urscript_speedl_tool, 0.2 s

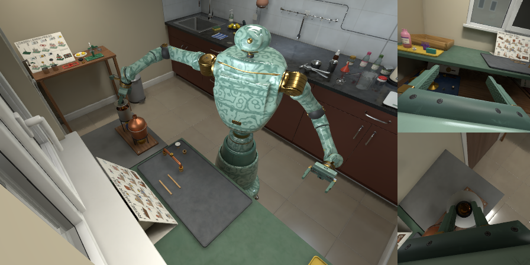R -521 794 1146, -45 89 -3, -7 0 100, 36. L 581 972 627, -72 7 -69, -68 5 73, 110. Base. Camera 1058, -2 69 72, 100 2 0

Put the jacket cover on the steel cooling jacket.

speedl(in_tool([-0.014, 0.000, 0.027, 0.00, 0.00, 0.00]), a=5) # right
rq_move(186) # right
speedl(in_tool([0.000, 0.000, 0.000, 0.00, 0.00, 0.00]), a=5) # left
rq_move(0) # left
set_base([0.000, 0.000, 0.00])
